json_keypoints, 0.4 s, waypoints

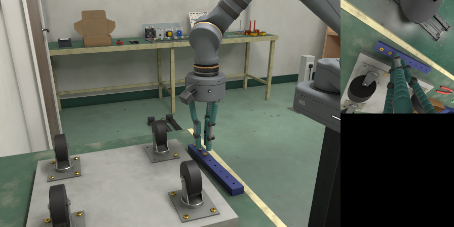R 455 -40 837, 0 0 -100, -97 22 0, 20. Base. Camera 754 651 1215, -26 -90 -36, -96 29 -2
{"arm": {"points": [454.8, -39.7, 957.1, 474.0, -44.4, 837.1, 435.3, -35.5, 837.1]}, "base": [0.0, 0.0, 0.000]}

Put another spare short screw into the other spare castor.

{"arm": {"points": [455.6, -39.7, 934.8, 474.4, -43.7, 814.7, 435.4, -36.2, 814.9]}, "base": [0.0, -0.1, 0.000]}
